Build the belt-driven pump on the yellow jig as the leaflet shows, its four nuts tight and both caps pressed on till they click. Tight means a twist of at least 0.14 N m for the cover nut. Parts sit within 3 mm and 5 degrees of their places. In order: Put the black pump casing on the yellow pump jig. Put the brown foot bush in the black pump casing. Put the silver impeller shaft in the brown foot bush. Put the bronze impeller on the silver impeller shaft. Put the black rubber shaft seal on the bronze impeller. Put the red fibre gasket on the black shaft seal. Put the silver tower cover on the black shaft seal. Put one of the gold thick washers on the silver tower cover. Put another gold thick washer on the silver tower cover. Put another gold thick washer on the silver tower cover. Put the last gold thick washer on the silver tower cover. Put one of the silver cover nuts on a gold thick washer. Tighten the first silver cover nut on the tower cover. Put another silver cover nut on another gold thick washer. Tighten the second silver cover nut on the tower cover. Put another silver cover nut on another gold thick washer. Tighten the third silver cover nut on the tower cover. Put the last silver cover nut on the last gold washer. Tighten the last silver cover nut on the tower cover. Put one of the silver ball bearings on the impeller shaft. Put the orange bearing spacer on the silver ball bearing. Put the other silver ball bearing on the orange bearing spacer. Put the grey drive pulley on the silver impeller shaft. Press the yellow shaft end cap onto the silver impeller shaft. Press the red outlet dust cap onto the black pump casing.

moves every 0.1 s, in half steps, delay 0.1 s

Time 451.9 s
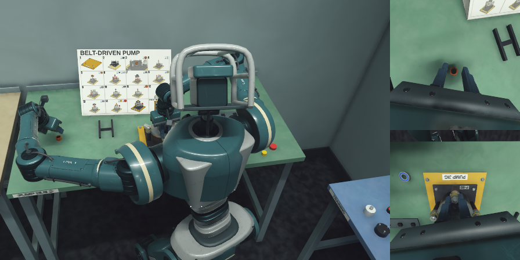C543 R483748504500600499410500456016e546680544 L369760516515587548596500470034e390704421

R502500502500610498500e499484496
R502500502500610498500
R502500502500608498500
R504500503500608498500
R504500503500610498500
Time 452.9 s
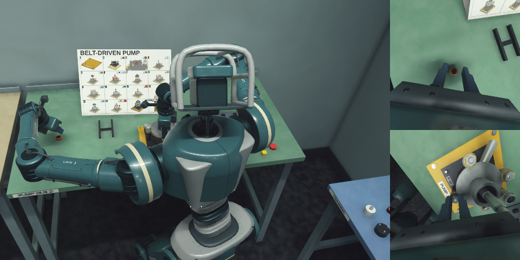C543 R483749504499600499499501600016e546673542 L368760516515587548596500470034e390704421

R504500499498608498500
R504500499498608498500
R504500499498610498500
R502498498498610498500e495478491
R502498498498608498500
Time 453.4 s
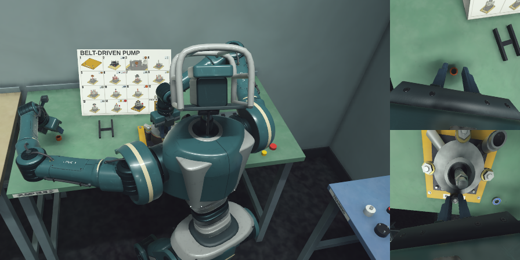C543 R483749505500600499589501545016e545669541 L369760516515587548596500470034e390704421

R503498496500608498500
R503498496500610498500
R501498496498606498500
R501498496498572500500
R500498498498530500500
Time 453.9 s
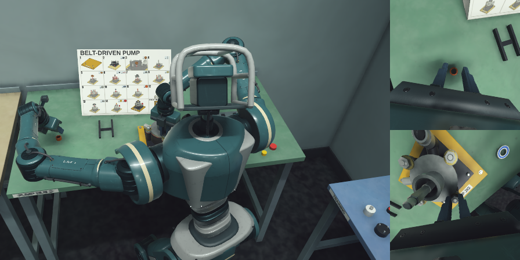C543 R484749505500600500591500458016e544664538 L369760516515587548596500470034e390704421

hold
hold
hold
R498498498500500500511
hold
hold
